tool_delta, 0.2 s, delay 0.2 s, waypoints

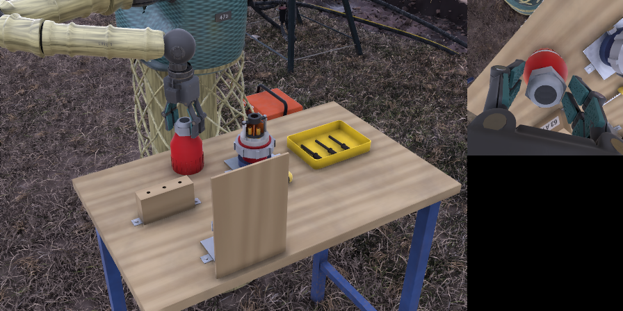R -148 782 1356, 0 100 1, 86 0 -51, 72. Base. Camera 913, -1 54 84, 100 2 0

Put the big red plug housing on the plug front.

R500500499500500501468 B500500500
